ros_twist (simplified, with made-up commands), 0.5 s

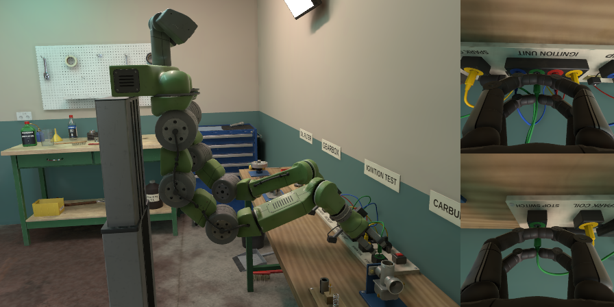R 665 -229 66, 69 -4 -72, 1 100 -4, 0, tips 18 -3 130, 18 6 130, -18 9 130, -18 -9 130. L 664 -11 66, 64 -1 -77, 1 100 0, 0, tips 18 4 131, 18 -5 131, -18 -9 131, -18 9 131. Base. Camera 147 -1241 585, 8 98 -20, 100 -8 -3

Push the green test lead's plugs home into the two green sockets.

right_twist: {linear: {x: -0.001, y: 0.000, z: -0.007}, angular: {x: 0.00, y: 0.00, z: 0.00}}
right_gripper: {position: 0.000}
right_thumb: {thumb_x: 0.000, thumb_y: 0.000, thumb_z: 0.000}
right_index: {index_x: 0.000, index_y: 0.000, index_z: 0.000}
right_middle: {middle_x: 0.000, middle_y: 0.000, middle_z: 0.000}
right_ring: {ring_x: 0.000, ring_y: 0.000, ring_z: 0.000}
left_twist: {linear: {x: -0.001, y: -0.001, z: -0.003}, angular: {x: 0.00, y: 0.00, z: 0.00}}
left_gripper: {position: 0.000}
left_thumb: {thumb_x: 0.000, thumb_y: 0.000, thumb_z: 0.000}
left_index: {index_x: 0.000, index_y: 0.000, index_z: 0.000}
left_middle: {middle_x: 0.000, middle_y: 0.000, middle_z: 0.000}
left_ring: {ring_x: 0.000, ring_y: 0.000, ring_z: 0.000}
cmd_vel: {linear: {x: 0.000, y: 0.000}, angular: {z: 0.000}}
